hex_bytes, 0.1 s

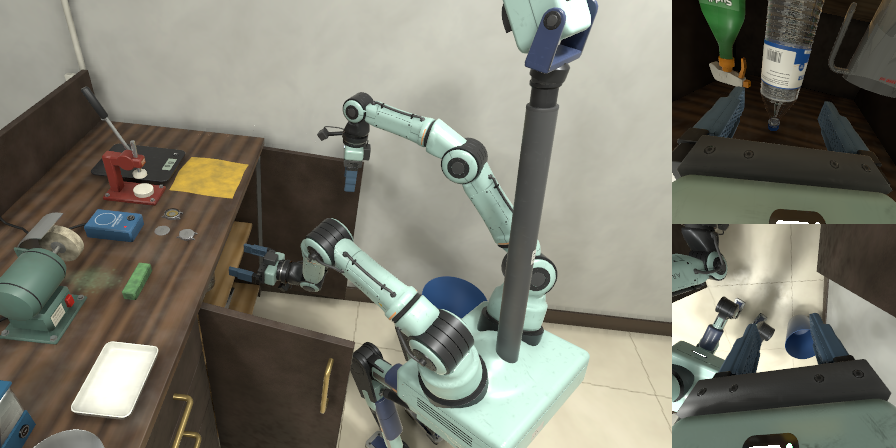R 100 736 1097, 0 100 0, 2 0 100, 62. L -205 969 984, -97 0 26, -26 0 -97, 94. Camera 1548, 5 63 77, 100 -8 0

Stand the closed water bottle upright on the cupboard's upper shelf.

800800800800800800562800800800800800800000
